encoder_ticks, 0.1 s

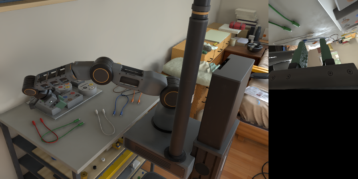R joints -32 68 45 -27 99 -26, 560 214 113, -17 -63 -75, 89 -42 15, 31. Torso joints 518. Base. Camera -283 806 772, 48 -72 -50, -82 -58 4
1683,2817,2557,1741,3176,1749,31,518,0,0,2048

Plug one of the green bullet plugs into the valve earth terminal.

1636,2829,2634,1682,3201,1688,31,518,0,0,2048
